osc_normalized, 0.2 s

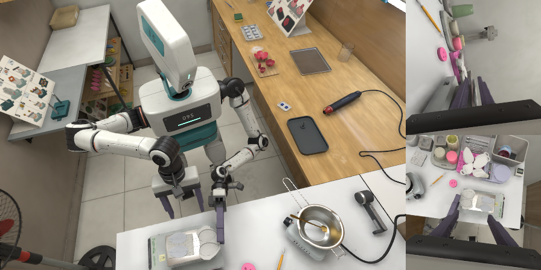R 515 -116 278, 26 -4 -96, -14 -99 0, 86. L 598 -43 113, 94 -35 0, 0 0 100, 26. Base. Camera 781 -63 990, -59 10 -80, 32 94 -12

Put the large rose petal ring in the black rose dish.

[0.000, 0.000, 0.000, 0.000, 0.000, 0.000, -0.35, -0.030, 0.044, 0.001, 0.000, 0.000, 0.000, 0.59, 0.000, 0.000, 0.000]
